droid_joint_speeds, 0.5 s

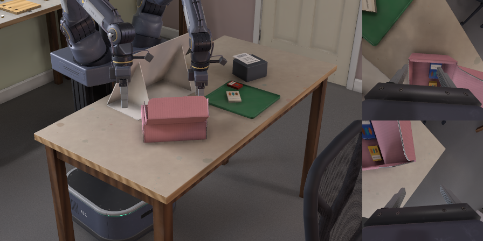R joints 14 32 3 80 -34 55 -46, 560 -385 1044, 18 -15 -97, 74 -63 23, 92. L joints -24 66 -2 65 -19 58 84, 564 -22 925, 0 -1 -100, 76 -65 1, 75. Torso joints 587. Base. Camera 1837 -1409 1897, -61 62 -50, 71 70 0

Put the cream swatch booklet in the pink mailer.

[0.00, 0.00, 0.00, 0.00, 0.00, 0.00, 0.00, 0.17, 0.45, -0.41, -0.02, 0.59, -0.13, -0.30, -0.35, 0.05, 0.002, 0.000, 0.000, 0.000]
